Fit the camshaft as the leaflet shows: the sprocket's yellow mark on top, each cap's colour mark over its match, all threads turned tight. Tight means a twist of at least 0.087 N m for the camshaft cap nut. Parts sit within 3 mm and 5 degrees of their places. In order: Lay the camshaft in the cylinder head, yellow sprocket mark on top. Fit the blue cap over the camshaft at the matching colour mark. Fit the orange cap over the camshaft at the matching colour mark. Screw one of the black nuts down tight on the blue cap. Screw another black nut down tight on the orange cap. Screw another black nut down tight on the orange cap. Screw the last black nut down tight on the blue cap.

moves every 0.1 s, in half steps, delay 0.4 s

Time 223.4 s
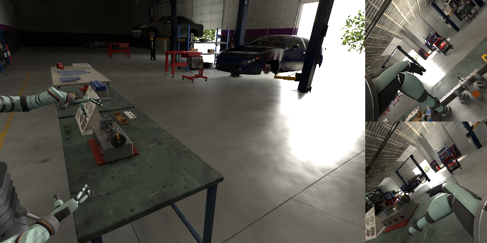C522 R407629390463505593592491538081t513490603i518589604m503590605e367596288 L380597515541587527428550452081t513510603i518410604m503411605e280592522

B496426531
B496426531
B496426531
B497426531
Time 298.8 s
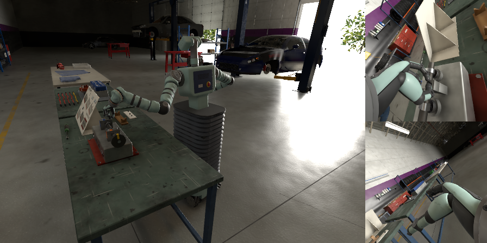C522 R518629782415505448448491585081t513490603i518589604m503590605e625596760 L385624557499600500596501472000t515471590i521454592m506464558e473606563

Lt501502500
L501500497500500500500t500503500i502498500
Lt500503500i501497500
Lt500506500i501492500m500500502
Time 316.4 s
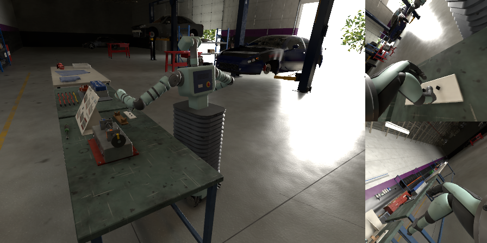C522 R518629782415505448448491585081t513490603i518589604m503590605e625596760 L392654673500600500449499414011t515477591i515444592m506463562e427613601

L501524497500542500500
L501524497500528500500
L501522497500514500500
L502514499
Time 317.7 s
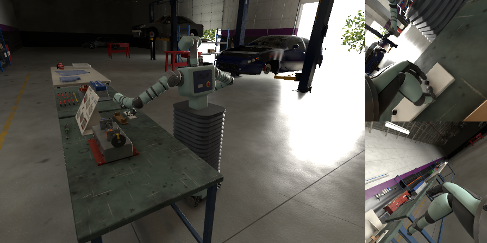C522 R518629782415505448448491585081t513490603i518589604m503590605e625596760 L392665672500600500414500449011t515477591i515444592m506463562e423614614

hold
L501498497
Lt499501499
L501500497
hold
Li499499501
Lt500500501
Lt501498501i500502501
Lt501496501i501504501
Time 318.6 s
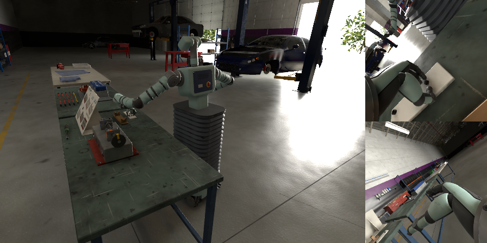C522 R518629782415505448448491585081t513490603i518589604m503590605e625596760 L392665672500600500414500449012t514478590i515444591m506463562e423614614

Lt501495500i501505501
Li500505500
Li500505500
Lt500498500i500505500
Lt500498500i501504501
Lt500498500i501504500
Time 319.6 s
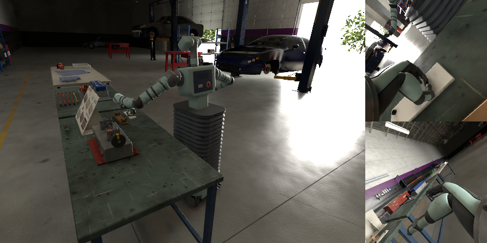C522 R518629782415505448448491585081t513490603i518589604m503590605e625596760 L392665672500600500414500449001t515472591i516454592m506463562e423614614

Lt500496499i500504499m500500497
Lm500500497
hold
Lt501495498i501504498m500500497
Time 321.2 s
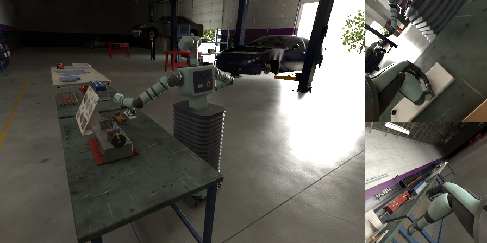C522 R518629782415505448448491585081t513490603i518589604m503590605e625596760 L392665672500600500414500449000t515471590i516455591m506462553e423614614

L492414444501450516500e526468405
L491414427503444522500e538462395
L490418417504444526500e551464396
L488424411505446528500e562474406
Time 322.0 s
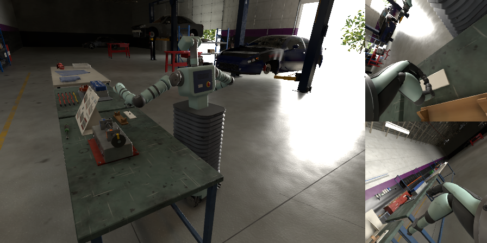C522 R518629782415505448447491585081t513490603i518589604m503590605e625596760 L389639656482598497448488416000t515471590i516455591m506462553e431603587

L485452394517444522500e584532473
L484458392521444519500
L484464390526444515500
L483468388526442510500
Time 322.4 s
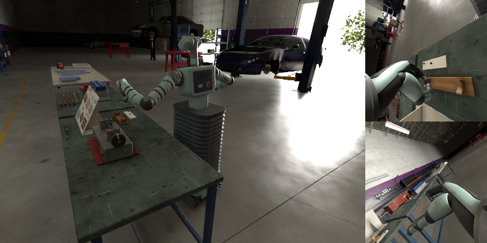C522 R518629782415505448448491585081t513490603i518589604m503590605e625596760 L386625636464593494488489401000t515471590i516455591m506462553e449603572

L483476388527442504500e543524503
L484482392527444500500e531518505
L485488394528444495500e523506499
L486494397528444489500e513496494
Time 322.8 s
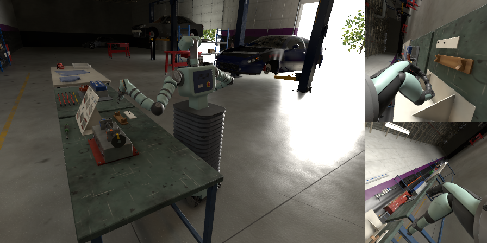C522 R518629782415505448448491585081t513490603i518589604m503590605e625596760 L382615613454589492530507405000t515471590i516455591m506462553e465610568

L485500402525444486500
L486504404524444482500
L488510409522444476500
L489516413519444475500
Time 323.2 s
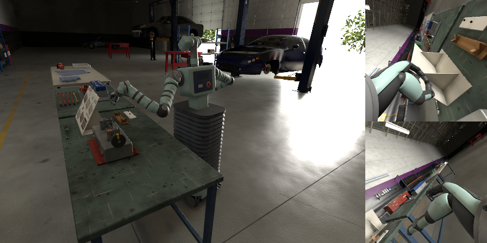C522 R518629782415505448448491585081t513490603i518589604m503590605e625596760 L379611589458590492566525429000t515471590i516455591m506462553e473613567

L488522418515444474500e479468488
L491524425512446471500e474470491
L493524439509452474500
L494524454505462482500
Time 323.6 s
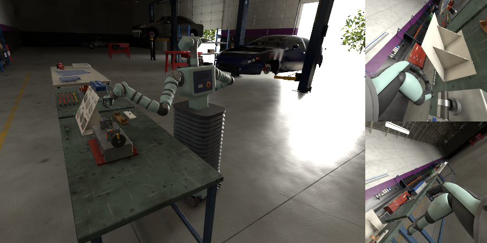C522 R518629782415505448448491585081t513490603i518589604m503590605e625596760 L376612569474596496591523467000t515471590i516455591m506462553e472608564

L497514472501478489500
L502506487500492494500
hold
hold
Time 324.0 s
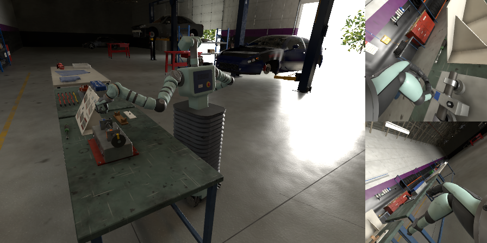C522 R518629782415505448448491585081t513490603i518589604m503590605e625596760 L374617554494600500600506506000t515471590i516455591m506462553e467601562

L502498499
hold
hold
hold
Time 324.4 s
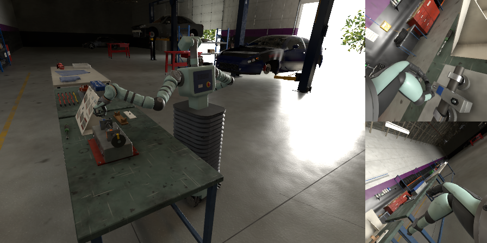C522 R518629782415505448448491585081t513490603i518589604m503590605e625596760 L374620550500600500599500515000t515471590i516455591m506462553e465599562

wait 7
L503508501
L503518503
L501516502
L500510500
L499504498
L499500498
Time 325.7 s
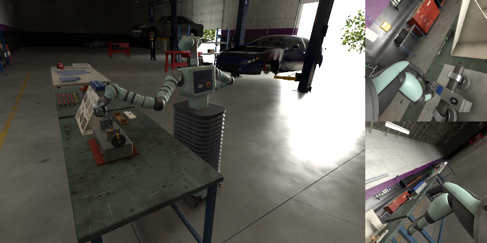C522 R518629782415505448448491585081t513490603i518589604m503590605e625596760 L374621550500600500599500515000t515471590i516455591m506462553e466599562

L501500502
L503500503
L504500501t501496499i501505497
L506500498
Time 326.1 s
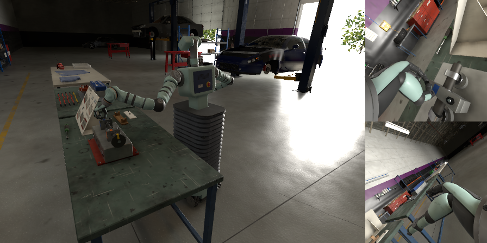C522 R518629782415505448448491585081t513490603i518589604m503590605e625596760 L374624550500600500599500515000t515471590i516455591m506462553e466601562

L503502495
L500502494
L499504498
L499506503
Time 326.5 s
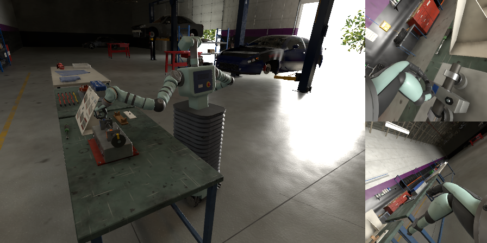C522 R518629782415505448448491585081t513490603i518589604m503590605e625596760 L374624551500600500599500515000t515471590i516455591m506462553e466601562

hold
L499506496
hold
L501504497
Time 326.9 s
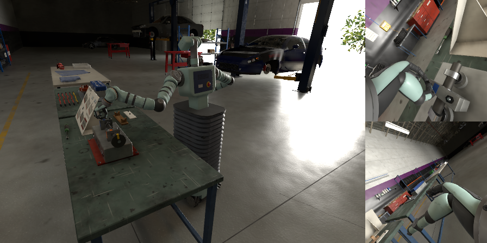C522 R518629782415505448448491585081t513490603i518589604m503590605e625596760 L374624550500600500599500515000t516471590i517455591m506462553e466601562

hold
hold
L501504496
hold
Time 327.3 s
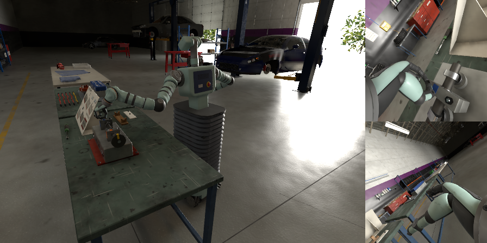C522 R518629782415505448448491585081t513490603i518589604m503590605e625596760 L374624550500600500599500515000t516471590i517455591m506462553e466601563

hold
L501496496
L501488496
L501482497t499497499i500504498
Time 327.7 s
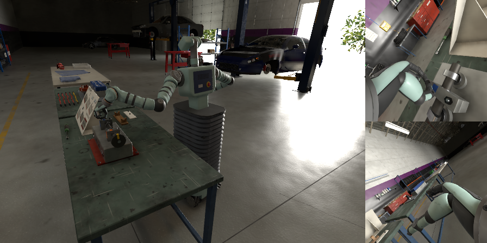C522 R518629782415505448448491585081t513490603i518589604m503590605e625596760 L374624551500600500599500515000t516471590i517455591m506462553e466601563

L502480499
L501484502t499496499
L501490502
L502494499
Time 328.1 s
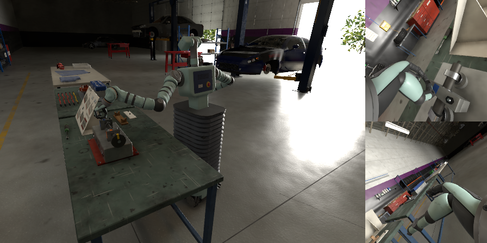C522 R518629782415505448448491585081t513490603i518589604m503590605e625596760 L374623550500600500599500515000t516471590i517455591m506462553e466601562

hold
hold
hold
L501474502
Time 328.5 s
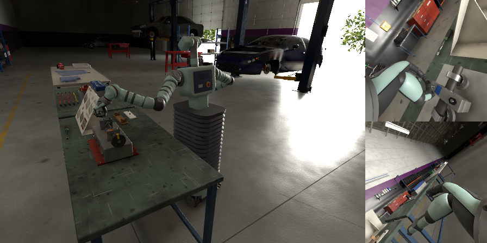C522 R518629782415505448448491585081t513490603i518589604m503590605e625596760 L374621550500600500599500515000t515471591i516455591m506462553e466599562

L503450510
L509444541499500503500
L514450577e506488494
L518472601499502503500t500496498e510498497
L520498613i501505497
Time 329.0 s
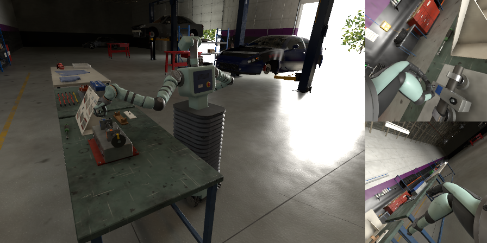C522 R518629782415505448448491585081t513490603i518589604m503590605e625596760 L374619550500600500599500515000t515471591i516455591m506462553e466598561

L521518617501502502500
L520528615
L521532613503504501500
L521536613503504501500e481518512
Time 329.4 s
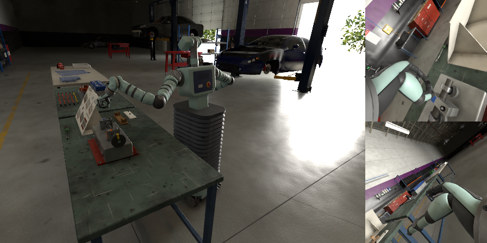C522 R518629782415505448448491585081t513490603i518589604m503590605e625596760 L377610565498600499599502515000t515471591i516455591m506462553e467595560

L521542611e470520518
L518544610502502499500
L520546609502504499500
L522548607
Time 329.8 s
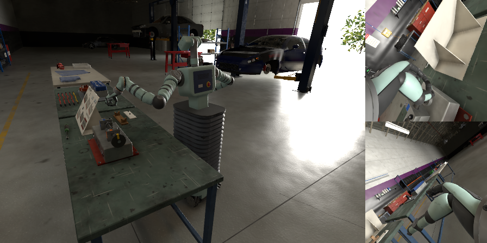C522 R518629782415505448448491585081t513490603i518589604m503590605e625596760 L381615590497600498599503514000t515471591i516455591m506462553e467596560

L521550605502502499500
L520552603e443528546
L520552603501504497500e444538556
L520554601
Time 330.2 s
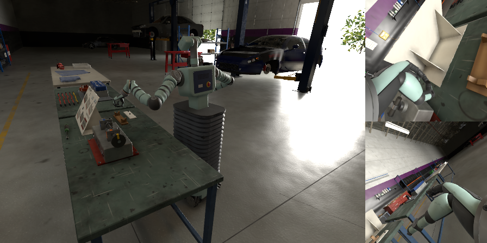C522 R518629782415505448448491585081t513490603i518589604m503590605e625596760 L385626615496600498599504512000t515471591i516455591m506462553e459599564

L519558599503502497500
L518562597503502497500
L519562593503504497500
L519562584
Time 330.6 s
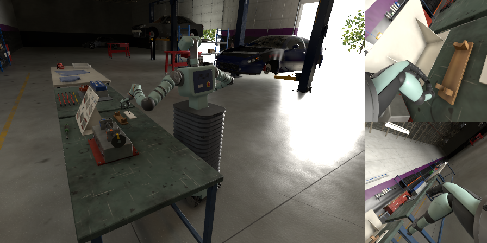C522 R518629782415505448448491585081t513490603i518589604m503590605e625596760 L389638638497600498599503511000t515471590i516455591m506462553e446605574

L514554563501502497500
L510540537
L505520515502502499500
L501504504
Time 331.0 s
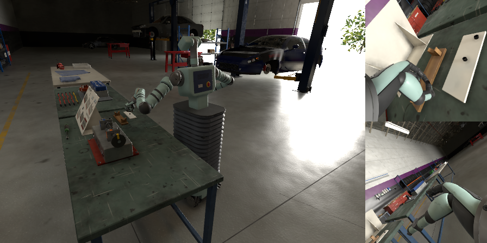C522 R518629782415505448448491585081t513490603i518589604m503590605e625596760 L393652660499600499600501509000t515471590i516455591m506462553e439617591

hold
L501498497
hold
hold
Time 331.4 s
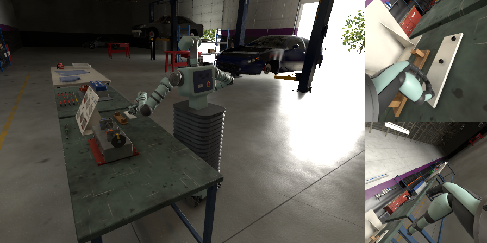C522 R518629782415505448448491585081t513490603i518589604m503590605e625596760 L395661670500600499600500508000t515471590i516455591m506462553e439623599

hold
L499498496
hold
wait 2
L501504497
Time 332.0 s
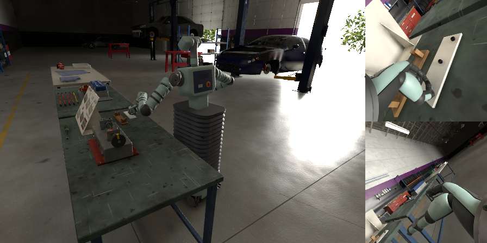C522 R518629782415505448448491585081t513490603i518589604m503590605e625596760 L395661670500600500600500507000t515471590i516455591m506462553e439623599

L504510499
L504512499
L504512499
L502508499
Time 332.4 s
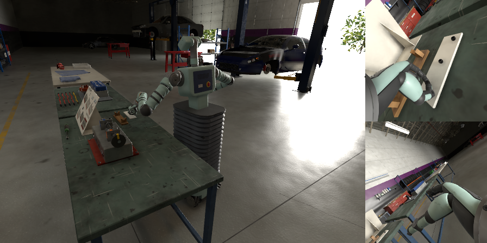C522 R518629782415505448448491585081t513490603i518589604m503590605e625596760 L395662669500600500600500507000t515471590i516455591m506462553e439623599

hold
hold
Lt500497499i501504498
Lt500499499i500501499
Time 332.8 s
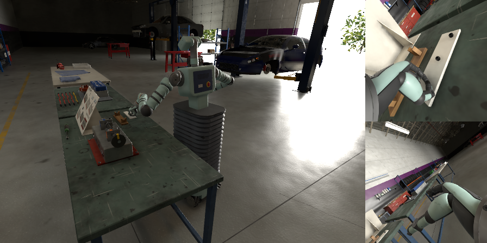C522 R518629782415505448448491585081t513490603i518589604m503590605e625596760 L395665669500600500600500508000t515471590i516455591m506462553e440624599

Lt500501500i500499500
Lt500502500
Lt500502500i500498500
Lt500503500i499497500
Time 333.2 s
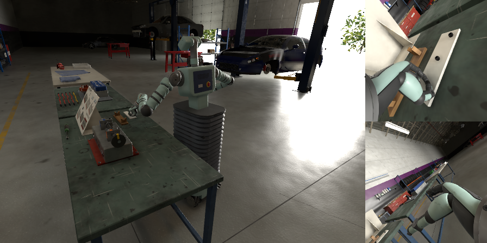C522 R518629782415505448448491585081t513490603i518589604m503590605e625596760 L395665669500600500600500507000t515471590i516455591m506462553e440624599

Lt500506500i499492500m500501502
Lt499505500i499491500m500501505
Lt499502500m500501506
Lm500500506
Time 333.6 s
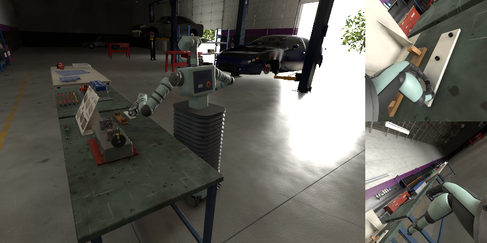C522 R518629782415505448448491585081t513490603i518589604m503590605e625596760 L395665670500600500600500507003t515473590i516453591m506462553e440624599

Lm500500504
Lm500500503
hold
hold
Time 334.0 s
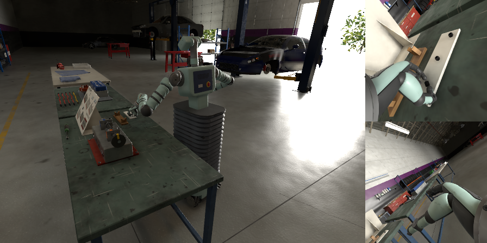C522 R518629782415505448448491585081t513490603i518589604m503590605e625596760 L395665670500600500600500507011t515478590i515444591m506464558e440624599

L501478497t500501500
L502458499502504499500
L501458508508520499500
L497466516512538498500e476452464
L495474518516548497500e476442457
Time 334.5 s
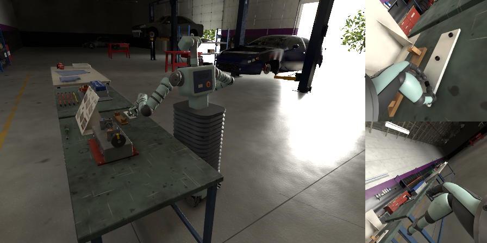C522 R518629782415505448448491585081t513490603i518589604m503590605e625596760 L395665670500600500600500507011t514477590i515444591m506464562e440624599

L493478519520552496500
L493482517519554494500
L494486513518556492500
L492488507518556490500
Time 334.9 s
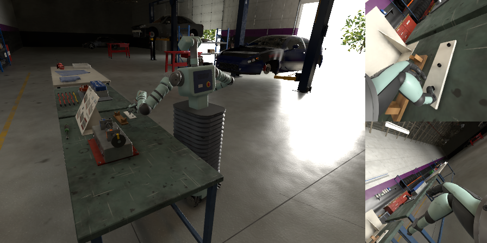C522 R518629782415505448448491585081t513490603i518589604m503590605e625596760 L395657672501600505600500492012t514478590i515444591m506464562e437618595

L490488501518554490500
L488490495515554489500
L487492492513554487500e477464505
L485494486512552486500e488500514
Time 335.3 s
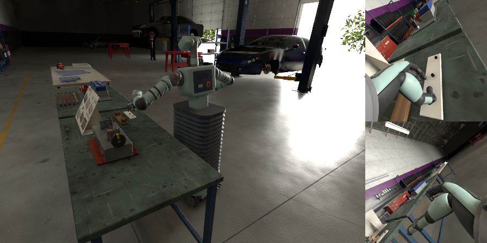C522 R518629782415505448448491585081t513490603i518589604m503590605e625596760 L394654676510598516588499453012t514478590i515444591m506464562e433606587

L486498483512552484500
L490500482509554482500
L496504480507554483500
L499508484506546486500
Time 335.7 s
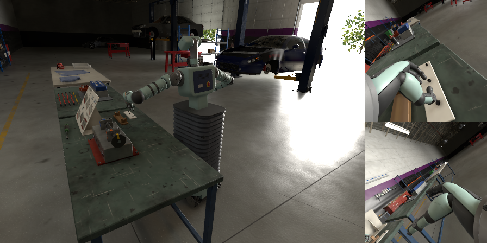C522 R518629782415505448448491585081t513490603i518589604m503590605e625596760 L392652676525595519562499421012t514478590i515444591m506464562e428595585

L503510489503536489500
L504506494502522493500
hold
L504498499499502498500
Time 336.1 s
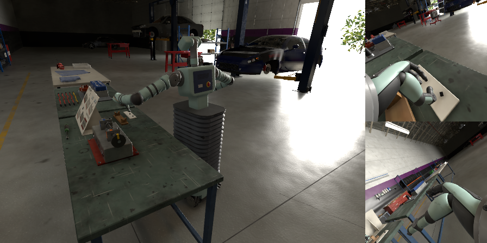C522 R518629782415505448448491585081t513490603i518589604m503590605e625596760 L390653671543589511526500403012t514478590i515444591m506464562e425600593

hold
hold
hold
hold
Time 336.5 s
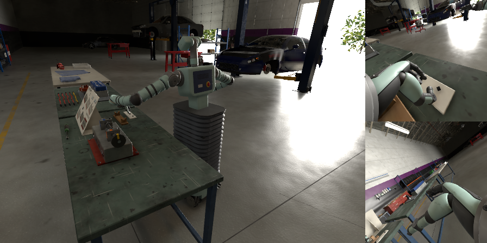C522 R518629782415505448448491585081t513490603i518589604m503590605e625596760 L391655670550586505508501400012t514478590i515444591m506464562e423603599

hold
L501498497
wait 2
L510514499499512503500
L517530501499520503500
L517532501500518500500
L516526499500514500500
L516522497
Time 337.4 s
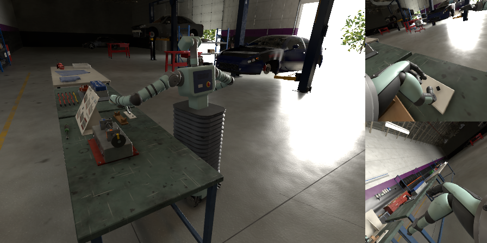C522 R518629782415505448448491585081t513490603i518589604m503590605e625596760 L391655670551586504508500400012t514478590i515444591m506464562e423603599

L514518498
L508510498500502500500
hold
hold
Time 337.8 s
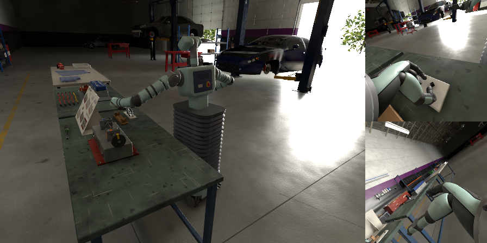C522 R518629782415505448448491585081t513490603i518589604m503590605e625596760 L394662670550586497495500400012t514478590i515444591m506464562e423607603

Lt500497500i500502500
Lt500495500i500505500
hold
Li501505500
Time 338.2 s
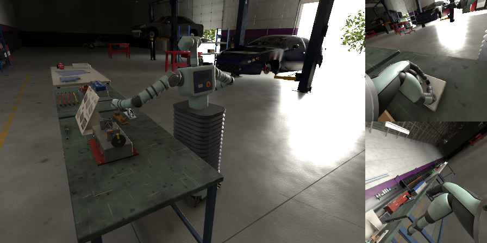C522 R518629782415505448448491585081t513490603i518589604m503590605e625596760 L396665669550586496493500400012t515478590i515444591m506464562e423608603

Lt500498500i501505500
hold
Lt499498500i500505500
Lt500501500i500501500
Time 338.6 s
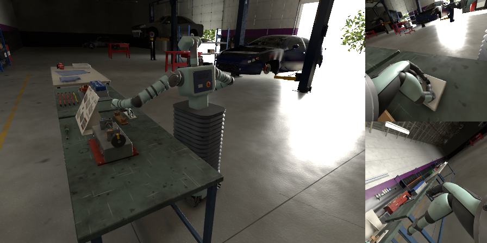C522 R518629782415505448448491585081t513490603i518589604m503590605e625596760 L396665669550586496493500400006t515474590i515448591m506464562e423608603

Lt500499498i500502498m500500499
L502498499t501497498i501503498m500500497
Lt500496498
Lt500495499i501504499m500500497
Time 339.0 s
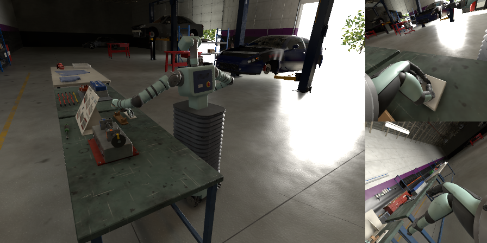C522 R518629782415505448448491585081t513490603i518589604m503590605e625596760 L396665670550587496493500400002t515473591i515452592m506464562e423608603

Lm500500497
Lt500495499i500505498
Lm500500497
hold
